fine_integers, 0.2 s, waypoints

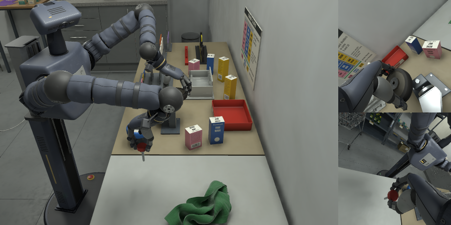R 508 -350 185, 0 1 -100, -96 29 0, 25, tips 15 25 124, 25 65 126, 6 66 125, -10 43 56, -22 42 51. L 537 71 151, 5 6 -100, -99 -9 -6, 96, tips 15 10 124, 21 -102 125, 4 -100 126, -13 -96 122, -27 -96 106. Base. Camera 776 -1053 801, -20 81 -55, 98 22 -3
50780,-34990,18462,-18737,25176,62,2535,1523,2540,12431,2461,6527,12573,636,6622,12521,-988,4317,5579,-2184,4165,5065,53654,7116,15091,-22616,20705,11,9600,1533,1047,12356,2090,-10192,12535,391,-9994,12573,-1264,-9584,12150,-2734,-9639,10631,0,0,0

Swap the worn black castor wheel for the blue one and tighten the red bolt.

50732,-34995,18505,-18740,25179,62,1063,1821,4740,11831,2163,5127,12172,607,5682,12139,-1019,4255,5602,-2147,4167,5057,58896,8517,14942,-20517,22548,-357,8129,1549,-1276,12763,2004,-9139,12705,368,-9629,12613,-1253,-9436,12160,-2731,-9665,10679,7,0,-2
